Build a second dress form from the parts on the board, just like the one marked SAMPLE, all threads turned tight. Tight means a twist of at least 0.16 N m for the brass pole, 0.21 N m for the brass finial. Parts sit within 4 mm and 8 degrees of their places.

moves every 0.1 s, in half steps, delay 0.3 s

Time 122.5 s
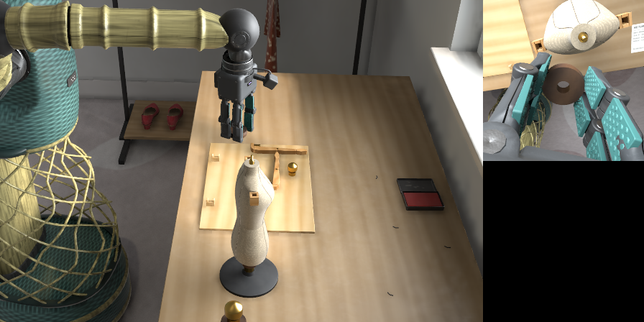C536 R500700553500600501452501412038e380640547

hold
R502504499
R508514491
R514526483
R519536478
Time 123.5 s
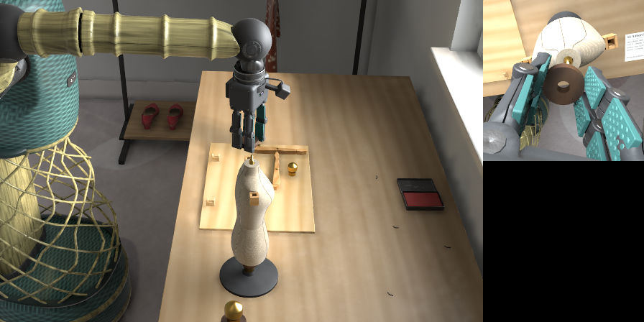C536 R506704546500600501452501412038e386643547

R501516502
hold
hold
hold
hold
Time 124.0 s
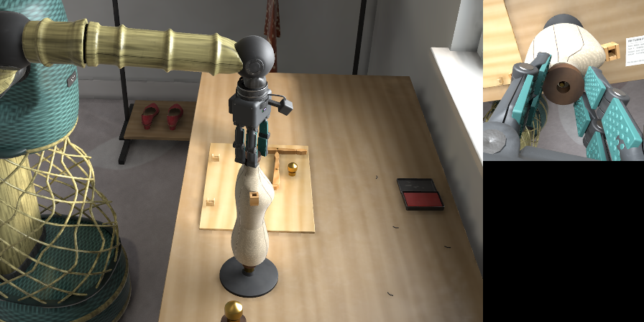C536 R507712545500600501452500412038e387646546

hold
R499504502
R499508502
R500510500
R500512500
R501512502
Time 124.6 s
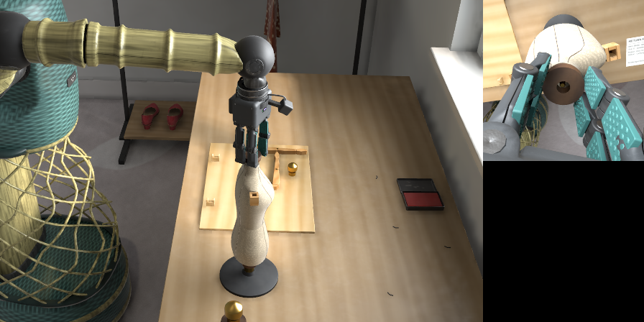C536 R507712545500600501452501412038e387646546

R499510502
R499510502
R501512502
R500510500
hold
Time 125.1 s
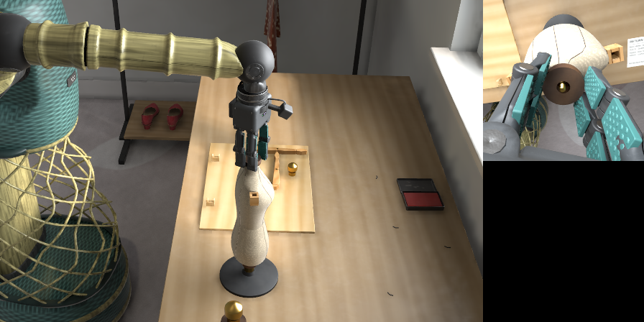C536 R507715545500600501452500412038e387647545

hold
R500502500
hold
hold
hold
R501502502500500500522
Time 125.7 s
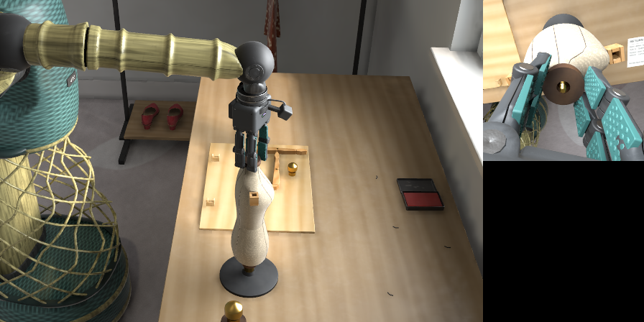C536 R507715545500600500452500412038e387647545

hold
hold
hold
hold
hold
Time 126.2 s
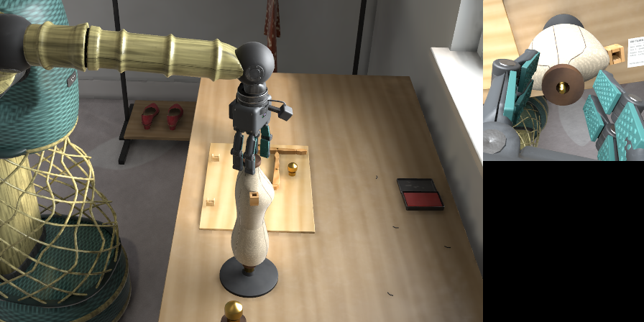C536 R507715545500600501452501412060e387647545

R500480500
R499458504
R503436516
R509432533498496501500
R521466565498492501500
R530510595500488500500
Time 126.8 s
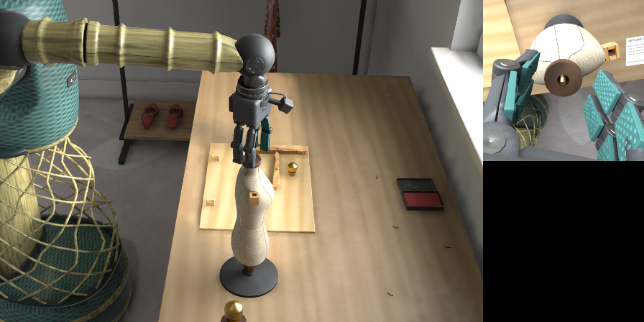C536 R507709545500600501452501412060e387645546

R535544605501486502500
R533560601501488502500
R533568599500488500500
R530572595499488498500
R529574594501488498500
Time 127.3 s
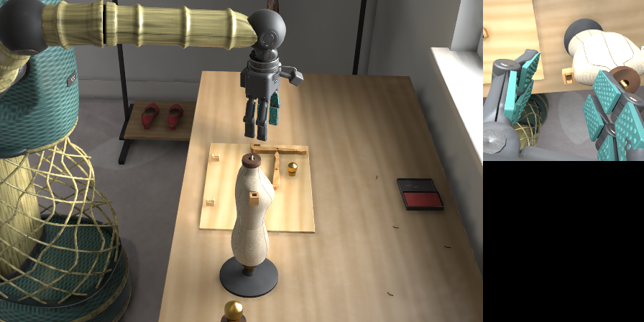C536 R514707566499600500461500408060e394641554

R531576591502490499500
R530580589502490499500
R530580589500488500500
R528580590500488500500e554518543
R528580590501490498500e555520545
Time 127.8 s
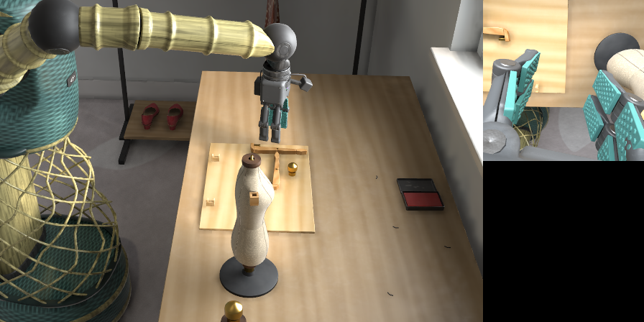C536 R523727592499600500471500404060e407645562

R528582588501490498500
R529582585501490498500
R529582585500490500500
R530582587500488500500
R528582588501488498500
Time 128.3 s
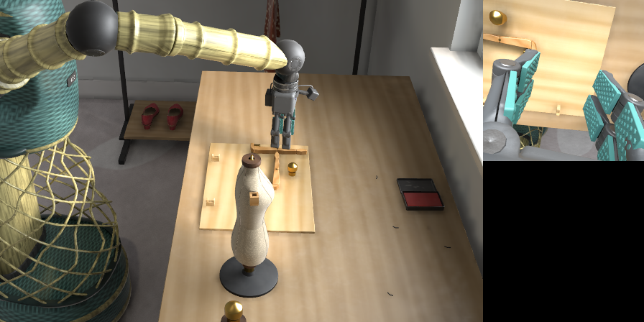C536 R530748616499600500481500402060e423652574

R527584586501490498500
R528580581499490498500
R527576578499490498500
R520560563501492498500
R512542542501494498500
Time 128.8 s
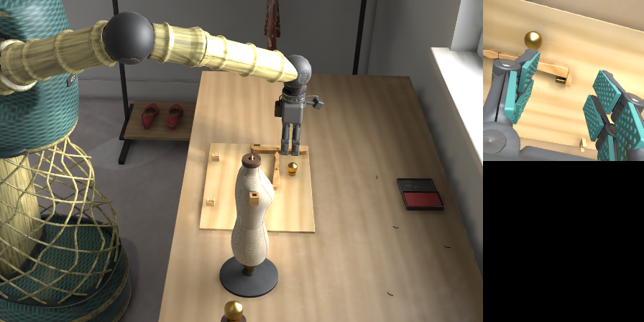C536 R538770639499600500491500400060e439664588

R506520521
hold
R500502500
hold
hold
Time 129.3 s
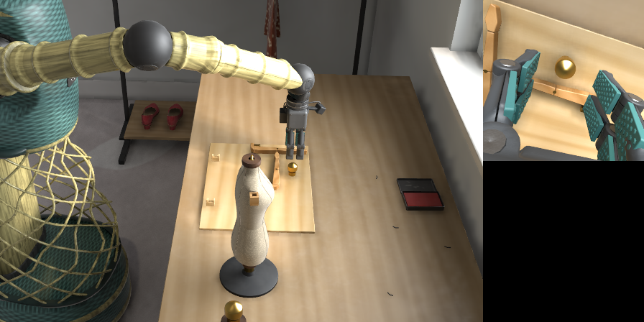C536 R542782652500600500496500400060e447673599

hold
R499522498500500500495e504502505
R496544495
R497554497
R499554496
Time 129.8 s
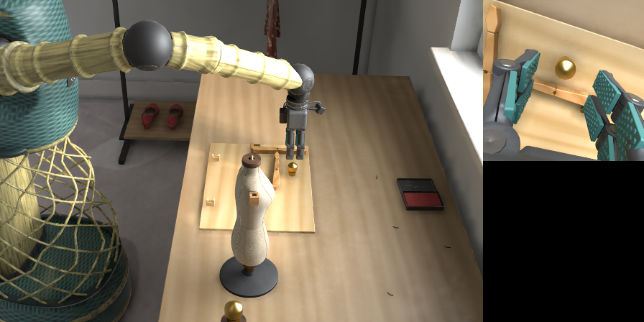C536 R542782651500600500496500400060e447673598

R499546498500500500500
R500540500
R500524500
R500508500
hold
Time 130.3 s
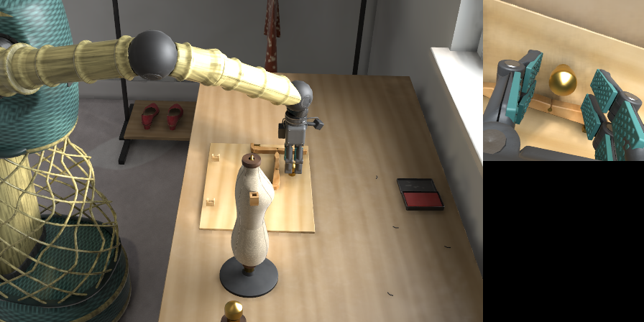C536 R541795651500600500497500400055e450680599

hold
R500502500500500500460
R500502500500500500460
R500502500500500500460
R501502502500500500469
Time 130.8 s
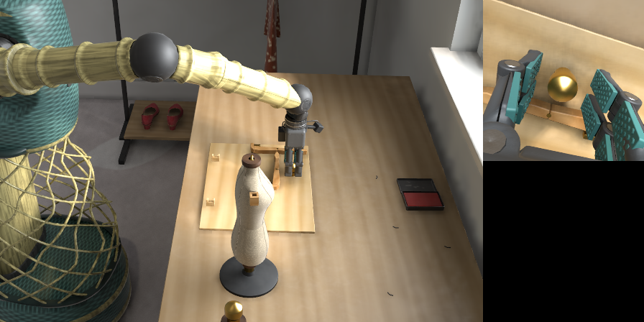C536 R541797650500600500497500400055e450681599

hold
hold
R498502501
hold
hold
hold
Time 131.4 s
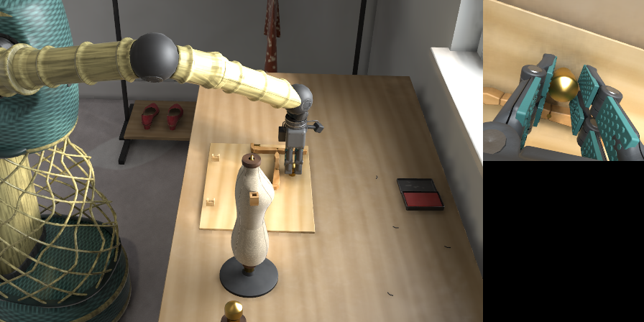C536 R542797651500600500497500400027e450681599

hold
R500476500
R499448496500498500500
R495424483500488500500
R488416466500476500500
R483412442500460500500e460450447
R478414423499448502500
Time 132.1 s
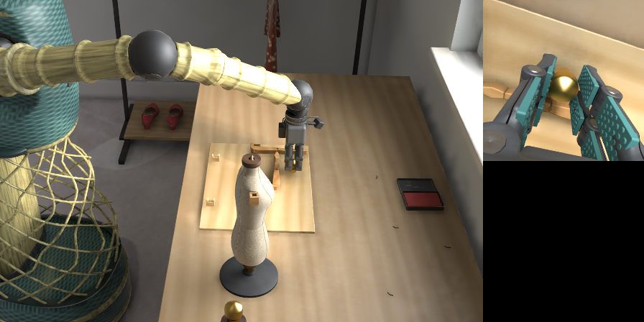C536 R542792650500600500497500400027e449678598

R475414414499442502500
R476414409500438500500
R474416410500438500500
R474414412499438502500
R474414412499438502500
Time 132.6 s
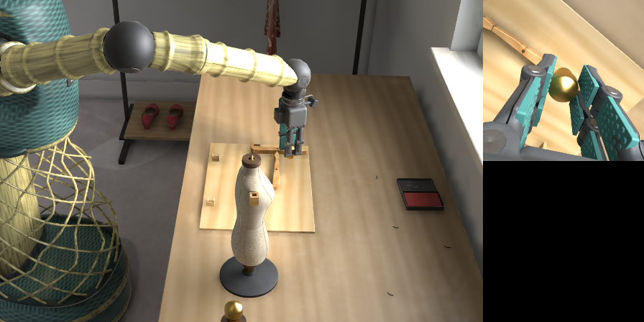C536 R537768634500600500536500407027e437667582

R476414411498438501500
R474416410498438501500
R474416410498438501500
R476416409498436501500
R476416409499436502500
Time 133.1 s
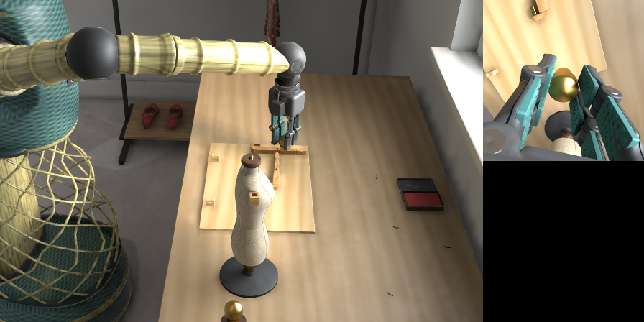C536 R530744609500600500582500442027e422662563

R473420408499434502500
R472422404498434501500
R472424404498434501500
R472426402498432501500
R473430400498430501500
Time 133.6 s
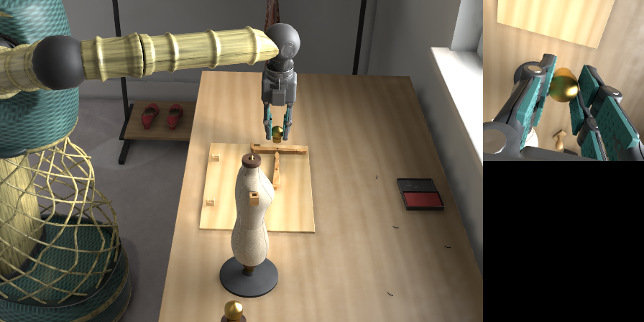C536 R523721584500600500600500499027e408660550

R472434398498428501500
R470440398498430501500
R473450406498434501500
R478464423496446501500
R485478448496462501500
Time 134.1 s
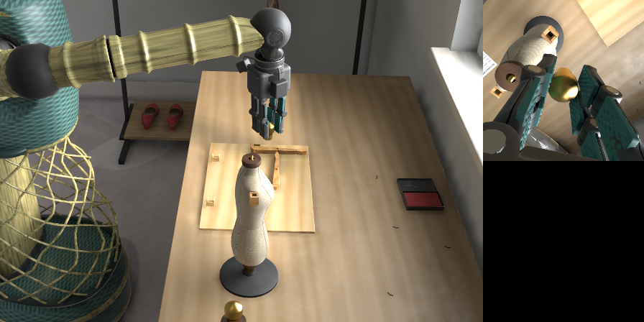C536 R516701557501600501580499560027e397661542

R493490475498480501500
hold
hold
hold
R492518515
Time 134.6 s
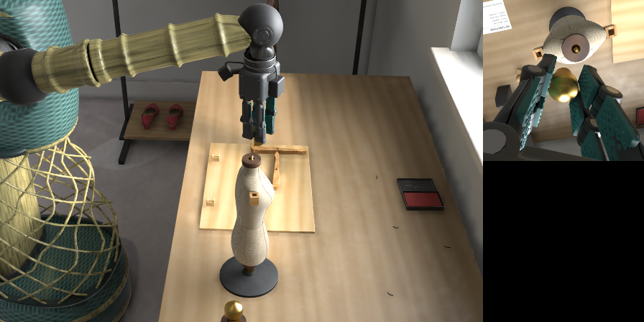C536 R510692539500600500549500587027e393662539

R485536527
R483542528
R486540525500498500500
R492534517
R496528509
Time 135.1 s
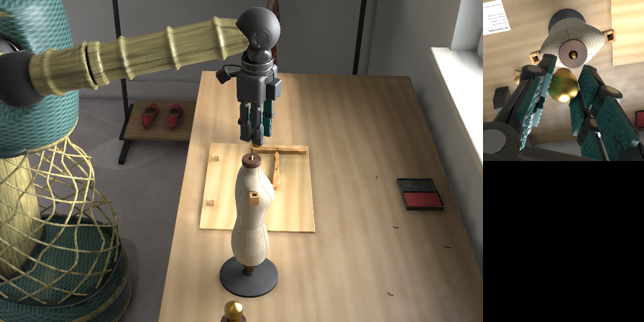C536 R509696542500600499548500588027e391663537

R499522504
R501520502
hold
hold
hold
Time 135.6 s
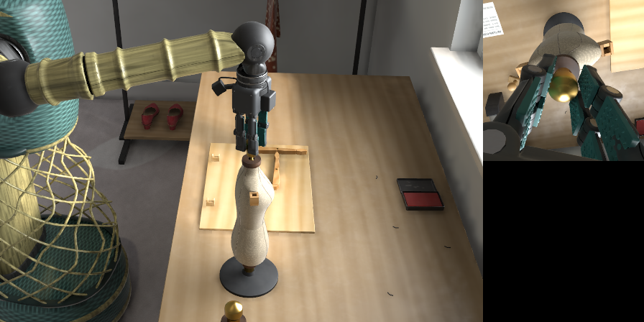C536 R507705545500600500548500588027e388666534

hold
hold
R499500502500544500500
R499502502500586500500
R499502502502600499500
R498502501502600499500
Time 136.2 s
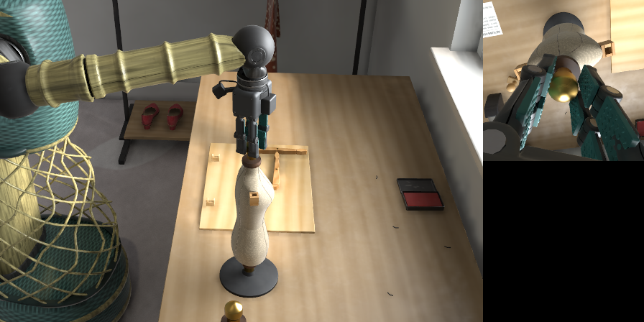C536 R507706545500600500551500586027e388666534

R498502501502602499500
R498502501502600499500
R498502501502600499500
R498502501502602499500
R498502501502604499500
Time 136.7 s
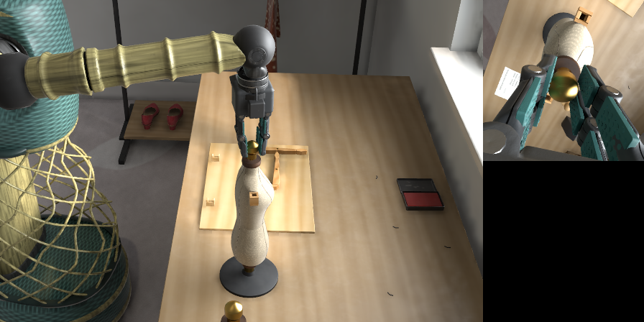C536 R507706546500600500600500509027e388663536

R496502501500606500500
R497502503500606500500
R499502502500606500500
R498502501502606499500e496470516
R496502501502606499500
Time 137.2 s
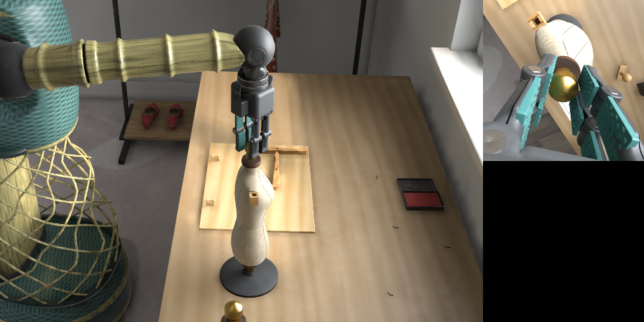C536 R507706545500600500563500422027e387658538

R497502503502606499500
R499502502502604501500
R499502502502606501500
R497502503502606499500
R497502503502606499500
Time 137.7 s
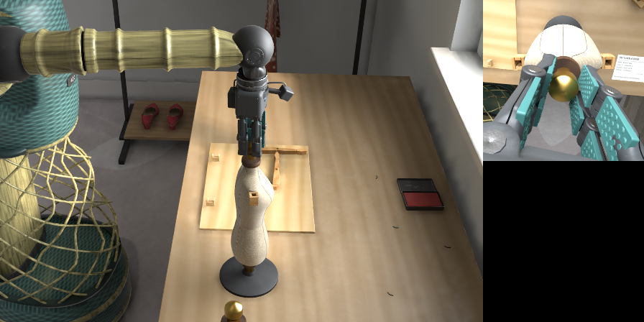C536 R507707545501600500468500405027e386651542

R497502503502606499500
R499502502502606499500
R499502502502606499500
R499502502502606499500
R499502502502606499500
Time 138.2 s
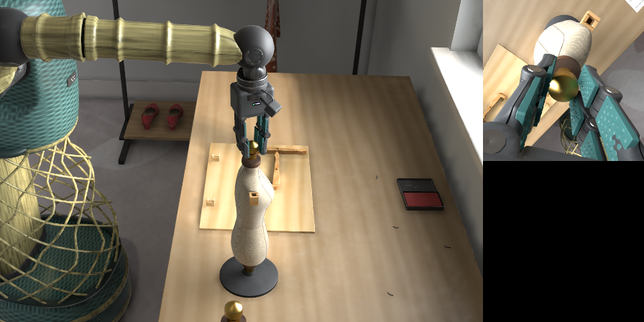C536 R507707545500600500403500477027e386644547

R499502502501606498500
R499502502502606499500
R499502502502606499500
R499502504500606500500
R499502502500578500500
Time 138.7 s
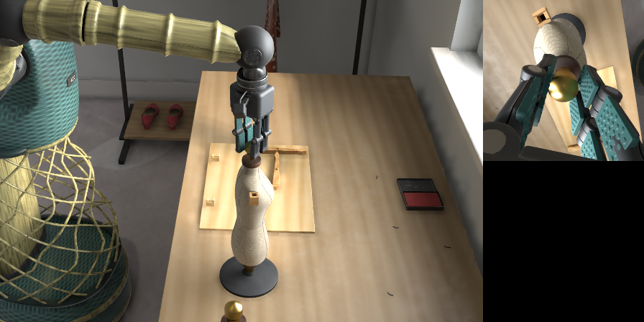C536 R507707545501600500428500570027e387636554

R499502502500534500500
R499502502500508500500
hold
R499500502500500500500
hold
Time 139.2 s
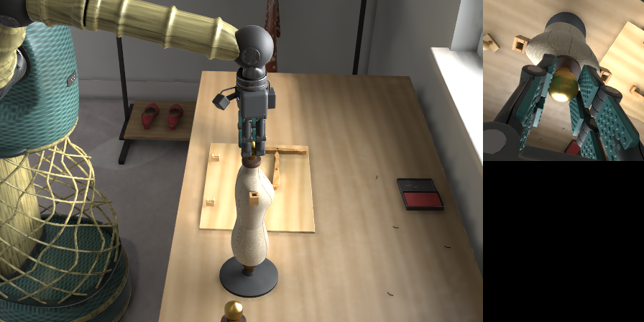C536 R507707545501600499486501599027e388630561

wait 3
R501500502500498500517
R501502502
hold
hold
R499502502500478500500
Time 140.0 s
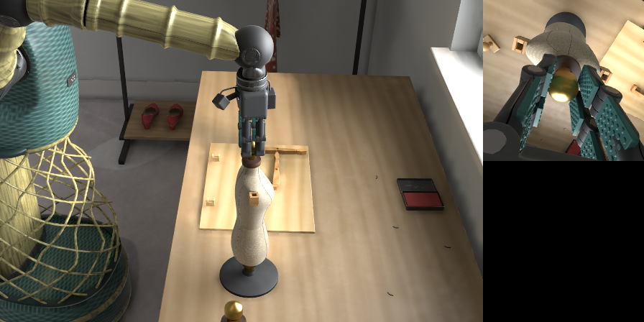C536 R507707545501600499486501599027e388630561

R501502502500436500500
R500502500498406501500
R499502498498394501500
R501502502498392501500
R501500502498394501500
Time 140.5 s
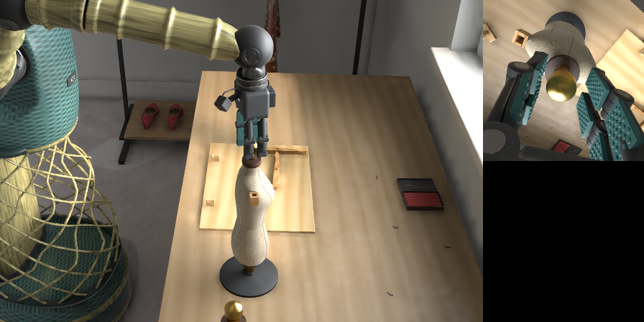C536 R507707546501600500465501593044e388632559

R501502502498394501500
R501502502500394500500
R498502501501394502500
R498502501498392501500
R499502502498392501500
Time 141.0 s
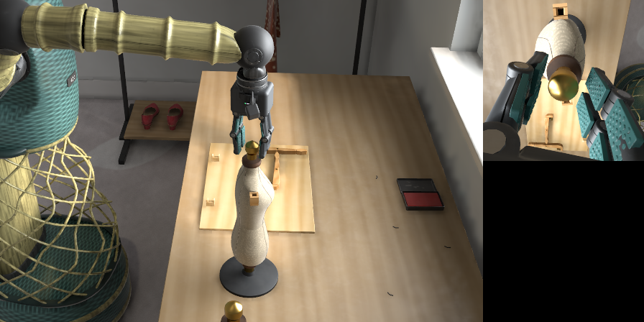C536 R507707545501600500402501519044e387641550

R501500504498394501500
R501500502500394500500
R499504502500392500500
R498502501498394501500
R501502502498398501500
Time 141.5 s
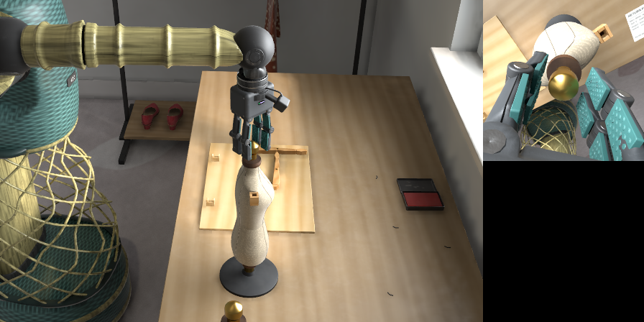C536 R507707545500600500432500427044e387649543

R501500502500398500500
R499502502500398500500
R500502500498398501500
R501502502498398501500
R501502502498398501500
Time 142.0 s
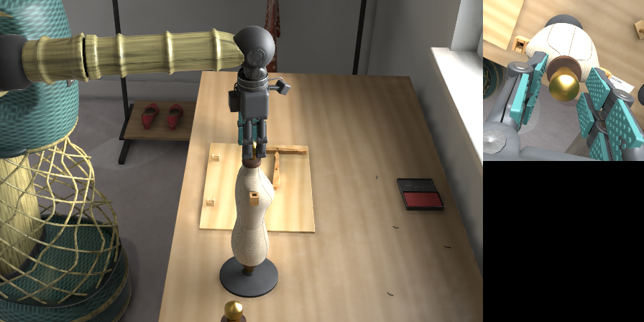C536 R507707545500600500525500403044e387655539

R499500502500398500500
R499500502500398500500
R501502502498398501500
R501502502498400501500
R499502502498400501500
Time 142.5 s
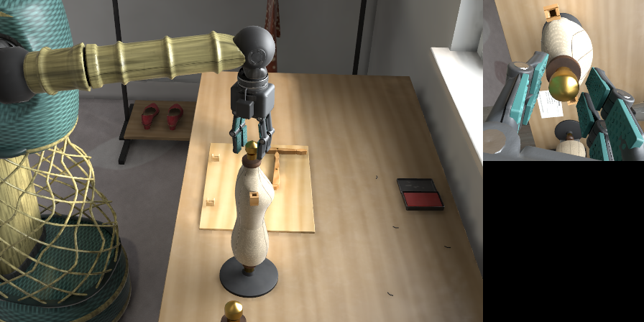C536 R507707545500600500594500466044e388660537

R498502501498402501500
R500500500500434500500
R501502502500474500500
R501502504500494500500
hold
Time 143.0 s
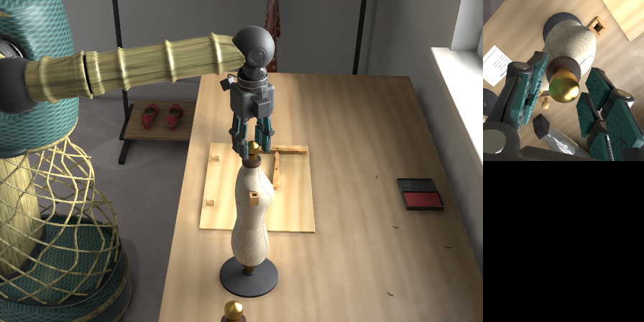C536 R507707545500600499582500557044e388665535

hold
R499500502500502500460
R499500502500500500460
R499502502500500500460
R501502502500500500490
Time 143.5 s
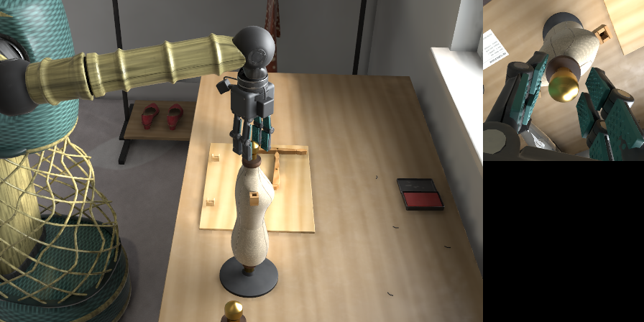C536 R507707545500600500574500567044e388665535

R500502500500500500490
R500502500500500500490
R499502502500504500500
R501502502500536500500e496468514
R500502500500576500500
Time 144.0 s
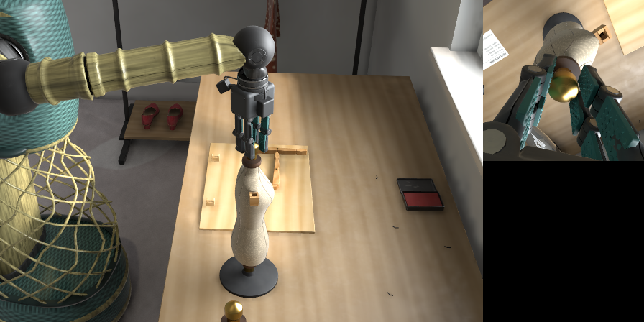C536 R507707545500600500574500567027e388665535

R499502502500596500500
R500502500502600499500
R500502500502602499500
R499502502500602500500e496472514
R498502501500602500500
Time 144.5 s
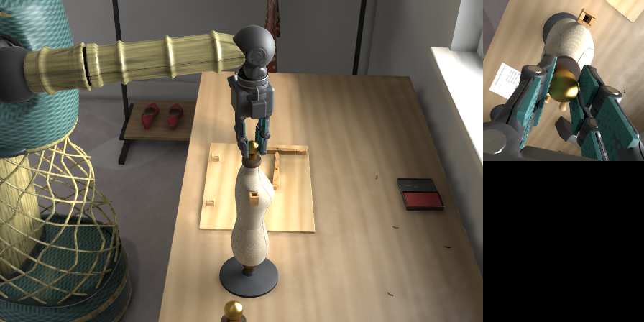C536 R507707546500600500599500516027e388660537

R498502501502602499500
R498502501502604499500
R498502501500604500500
R499502502500602500500
R499502502502604499500
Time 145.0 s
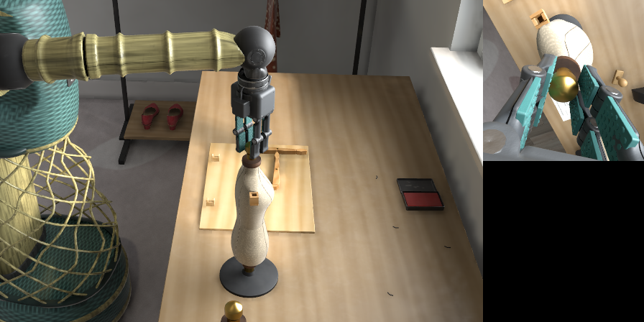C536 R507707545500600500569500427027e387654540

R499502502502606499500
R499502502502608499500
R499502502502604499500
R499502502502596499500
R499502502502592499500e500484515
